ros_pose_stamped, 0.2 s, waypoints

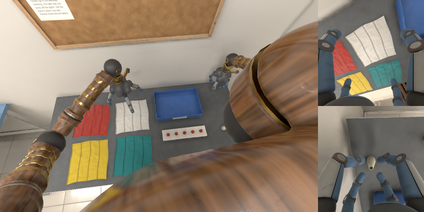R 465 -774 884, 0 0 -100, -39 92 0, 54, tips 0 -37 179, 37 0 179, 0 37 179, -37 0 179. L 586 -45 1067, 0 0 -100, 0 -100 0, 195, tips 0 110 179, 110 0 179, 0 -110 179, -110 0 179. Base. Head -28 64. Camera 91 -34 1860, 38 -20 -90, -46 -89 0
right_pose: {position: {x: 0.4651, y: -0.7740, z: 0.8837}, orientation: {x: 0.200, y: -0.980, z: 0.000, w: 0.000}}
right_gripper: {position: 0.0536}
right_thumb: {thumb_x: 0.0000, thumb_y: -0.0366, thumb_z: 0.1787}
right_index: {index_x: 0.0366, index_y: 0.0000, index_z: 0.1789}
right_middle: {middle_x: 0.0000, middle_y: 0.0366, middle_z: 0.1791}
right_ring: {ring_x: -0.0366, ring_y: 0.0000, ring_z: 0.1788}
left_pose: {position: {x: 0.5857, y: -0.0452, z: 1.0666}, orientation: {x: -1.000, y: 0.000, z: 0.001, w: 0.001}}
left_gripper: {position: 0.1954}
left_thumb: {thumb_x: 0.0000, thumb_y: 0.1097, thumb_z: 0.1788}
left_index: {index_x: 0.1098, index_y: 0.0000, index_z: 0.1788}
left_middle: {middle_x: 0.0000, middle_y: -0.1098, middle_z: 0.1788}
left_ring: {ring_x: -0.1098, ring_y: 0.0000, ring_z: 0.1788}
base: {forward: 0.0000, left: 0.0000, turn_left: 0.000}
head: {pan: -0.480, tilt: 1.119}

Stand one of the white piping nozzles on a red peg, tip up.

right_pose: {position: {x: 0.4649, y: -0.7731, z: 0.8683}, orientation: {x: 0.200, y: -0.980, z: 0.001, w: -0.002}}
right_gripper: {position: 0.0534}
right_thumb: {thumb_x: 0.0000, thumb_y: -0.0367, thumb_z: 0.1787}
right_index: {index_x: 0.0364, index_y: 0.0000, index_z: 0.1784}
right_middle: {middle_x: 0.0000, middle_y: 0.0364, middle_z: 0.1784}
right_ring: {ring_x: -0.0364, ring_y: 0.0000, ring_z: 0.1783}
